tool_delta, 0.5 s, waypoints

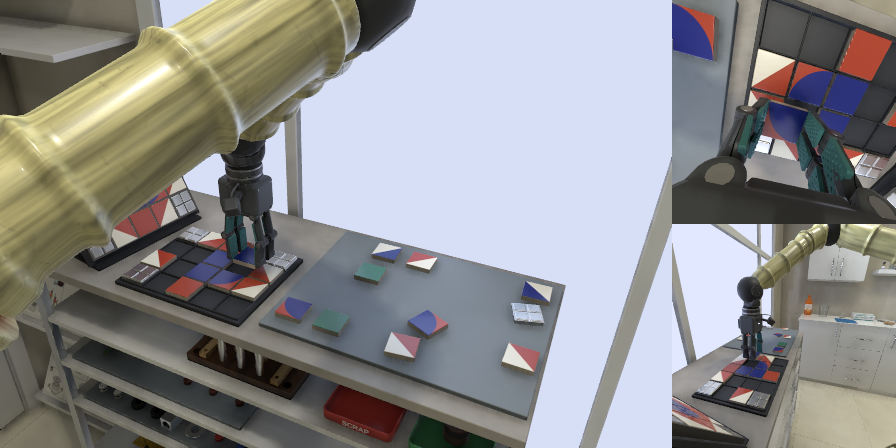R -153 571 903, 0 100 0, -89 0 45, 48. Camera 630, 0 50 87, 100 -1 0

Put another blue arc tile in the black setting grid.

R500522507499500499494
